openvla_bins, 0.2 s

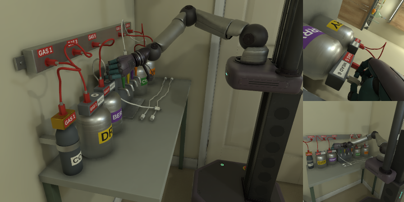R -190 -102 894, -97 23 9, 1 42 -91, 0, tips 17 38 105, 18 62 107, 7 45 63, -10 43 56, -22 42 51. Base. Camera 508, 0 -91 -41

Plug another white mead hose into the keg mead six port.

128 132 131 127 128 127 0 128 128 128 128 128 128 128 128 128 128 128 128 128 128 128 128 128 128
